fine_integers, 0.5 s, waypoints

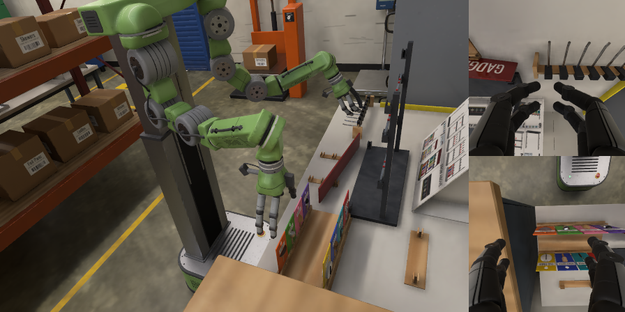R 503 -350 233, 0 0 -100, 0 100 0, 126, tips 18 -74 147, 18 74 147, -18 74 147, -18 -74 147. L 549 426 125, 53 0 -85, 0 100 0, 20, tips 18 18 147, 18 -18 147, -18 -19 146, -18 19 147. Base. Camera 791 -913 863, -47 68 -56, 87 46 -17
50261,-34981,23320,0,-31381,1,12610,1842,-7385,14667,1842,7367,14673,-1842,7366,14673,-1842,-7366,14673,54949,42613,12542,65,25836,29,2023,1832,1807,14670,1842,-1815,14658,-1842,-1874,14633,-1842,1878,14667,0,0,0

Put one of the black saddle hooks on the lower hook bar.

50120,-34948,23419,-1,-31399,-1,12610,1842,-7381,14669,1842,7362,14674,-1842,7362,14674,-1843,-7362,14675,54547,42308,6335,-37,25865,10,2075,1832,1774,14663,1842,-1891,14663,-1842,-1883,14628,-1842,1859,14664,-15,4,0
